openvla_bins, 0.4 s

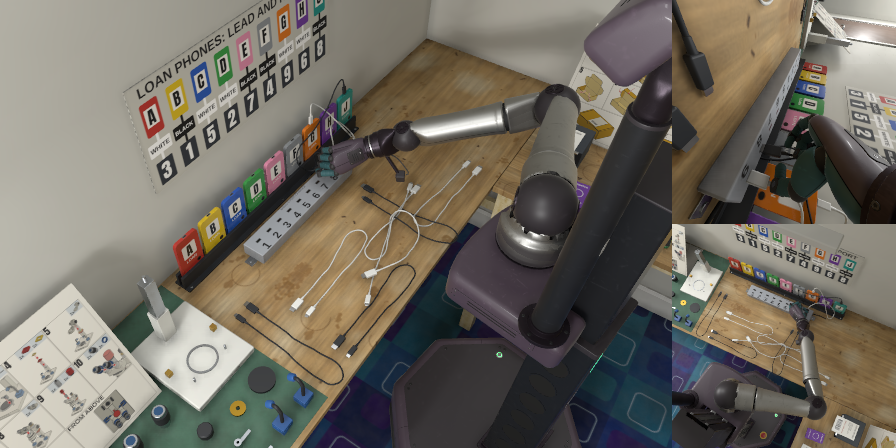R -35 -161 1579, -67 -10 74, -65 56 -51, 14, tips 17 25 107, 17 67 108, 6 42 70, -10 41 61, -22 40 55. Base. Camera 1168, 0 -65 -76

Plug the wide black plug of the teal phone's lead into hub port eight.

130 126 128 125 166 175 34 128 130 128 128 128 128 128 129 129 128 128 130 128 128 130 128 128 128
